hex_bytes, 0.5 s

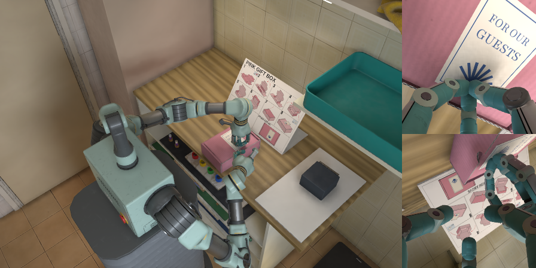R 153 1248 952, 35 38 86, -28 -83 49, 40, tips 0 -28 146, 24 14 147, -24 14 146. L 121 1306 1064, 1 100 0, -13 0 99, 0, tips 0 6 146, 6 -3 146, -5 -3 146. Base. Camera 2191, -4 76 65, 100 5 0

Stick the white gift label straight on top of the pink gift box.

7F87F7811800800800B7080080080080080080080080080082385667F800800800F2F80098C8929AE7048EB6457048EC800800800
